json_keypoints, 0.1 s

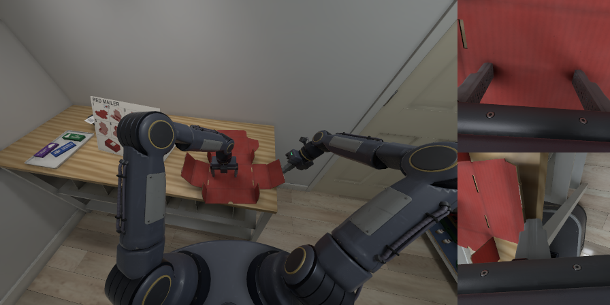R 472 -270 57, 0 47 -88, -2 -88 -47, 0. L 476 19 15, 0 0 -100, -1 -100 0, 100. Base. Head 0 49. Camera 49 -2 669, 66 0 -75, 0 -100 0
{"right": {"points": [471.7, -326.8, 162.8, 472.1, -261.6, 61.6, 471.7, -279.3, 52.2]}, "left": {"points": [476.5, 19.2, 134.8, 475.8, -40.8, 14.8, 476.9, 79.1, 14.8]}, "base": [0.0, 0.0, 0.000], "head": [-0.002, 0.849]}

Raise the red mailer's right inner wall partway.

{"right": {"points": [471.8, -325.0, 157.8, 472.9, -244.2, 68.5, 472.7, -260.1, 56.3]}, "left": {"points": [476.3, 19.3, 126.2, 475.4, -40.7, 6.2, 476.4, 79.3, 6.2]}}
